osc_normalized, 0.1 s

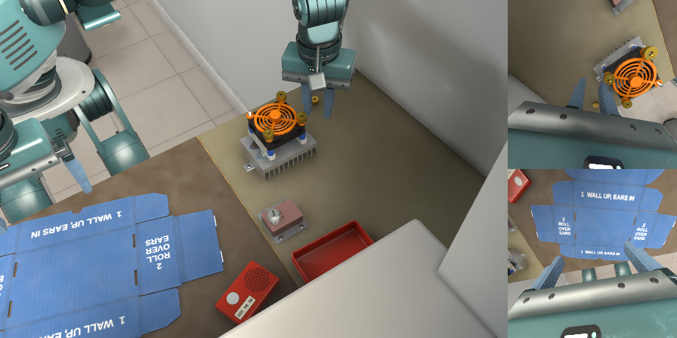R 417 13 988, 0 0 -100, 0 -100 0, 110. L 412 473 900, 1 0 -100, -76 -65 0, 25. Base. Camera 872 148 1459, -57 23 -79, 49 87 -10

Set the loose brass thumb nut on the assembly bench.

[0.000, 0.000, 0.000, 0.000, 0.000, 0.000, -1.00, -0.024, -0.032, 0.000, 0.000, 0.000, 0.000, 0.55, 0.000, 0.000, 0.000]
